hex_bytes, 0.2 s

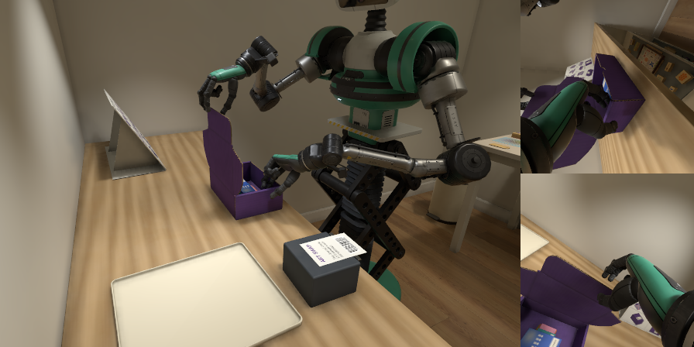R -125 185 896, -28 95 -13, -86 -31 -42, 33, tips 15 24 124, 24 71 125, 6 72 125, -10 40 66, -21 39 59. L 32 402 817, -63 76 -16, 36 10 -93, 36, tips 15 -22 124, 23 -72 125, 6 -72 125, -10 -40 66, -21 -39 60. Base. Camera 475, 0 39 92, 100 -1 0

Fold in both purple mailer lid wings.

8027C58A2800800800A6880080080080080080080080080080080080080080080084081A88E800800800A1A800800800800800800800800800800800800800800800800800800
